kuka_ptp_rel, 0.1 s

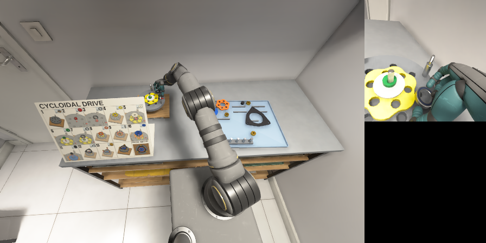R joints -19 60 -15 57 59 49 -41, 620 232 76, -27 32 -91, 86 50 -8, 24, tips 14 14 91, 14 64 91, 5 37 63. Torso joints 531. Base. Head -6 57. Camera 10 152 691, 55 -6 -83, -10 -99 0

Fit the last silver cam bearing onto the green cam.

GRIP(24.5)
